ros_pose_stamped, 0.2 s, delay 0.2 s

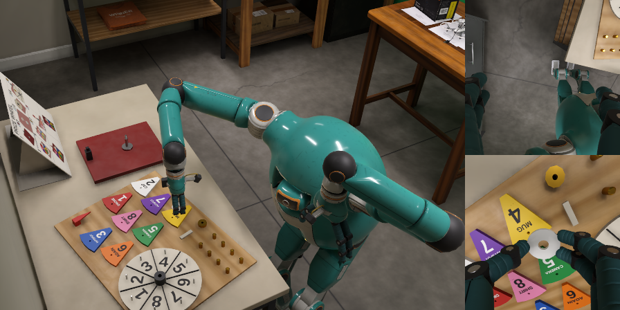R 417 -254 106, 0 0 -100, 40 92 0, 31, tips 0 -24 145, 12 25 146, -12 23 146. L 330 291 411, 0 0 -100, 0 -100 0, 126, tips 0 75 145, 12 -74 147, -12 -74 147. Base. Camera 1051 797 1426, -48 -58 -67, -79 62 3
right_pose: {position: {x: 0.4170, y: -0.2536, z: 0.1059}, orientation: {x: 0.204, y: 0.979, z: 0.000, w: 0.003}}
right_gripper: {position: 0.0310}
right_thumb: {thumb_x: 0.0000, thumb_y: -0.0238, thumb_z: 0.1451}
right_index: {index_x: 0.0115, index_y: 0.0252, index_z: 0.1462}
right_middle: {middle_x: -0.0115, middle_y: 0.0232, middle_z: 0.1458}
left_pose: {position: {x: 0.3301, y: 0.2907, z: 0.4109}, orientation: {x: 1.000, y: 0.000, z: -0.001, w: 0.002}}
left_gripper: {position: 0.1261}
left_thumb: {thumb_x: 0.0000, thumb_y: 0.0751, thumb_z: 0.1454}
left_index: {index_x: 0.0115, index_y: -0.0740, index_z: 0.1466}
left_middle: {middle_x: -0.0115, middle_y: -0.0740, middle_z: 0.1466}
base: {forward: 0.0000, left: 0.0000, turn_left: 0.000}

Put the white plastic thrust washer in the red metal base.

right_pose: {position: {x: 0.4036, y: -0.3529, z: 0.1129}, orientation: {x: 0.343, y: 0.939, z: -0.003, w: 0.001}}
right_gripper: {position: 0.0164}
right_thumb: {thumb_x: 0.0000, thumb_y: -0.0157, thumb_z: 0.1425}
right_index: {index_x: 0.0115, index_y: 0.0177, index_z: 0.1443}
right_middle: {middle_x: -0.0115, middle_y: 0.0178, middle_z: 0.1442}
left_pose: {position: {x: 0.3301, y: 0.2906, z: 0.4109}, orientation: {x: 1.000, y: 0.000, z: -0.001, w: 0.001}}
